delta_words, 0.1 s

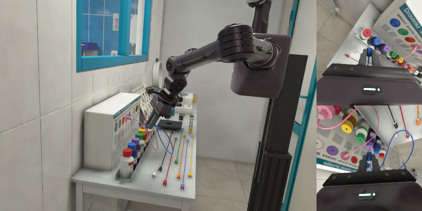R 14 313 1171, -52 79 -32, 69 17 -70, 14. L -12 313 983, -42 90 10, -34 -26 90, 14. Base. Camera 555, 2 22 97, 100 -8 0

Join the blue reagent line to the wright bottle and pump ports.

R left 28 down 2 near 46 tipnear 7 cw 3 tipleft 5 close 14 L left 26 up 3 away 18 tipaway 2 cw 8 tipleft 1 close 14 B500500500
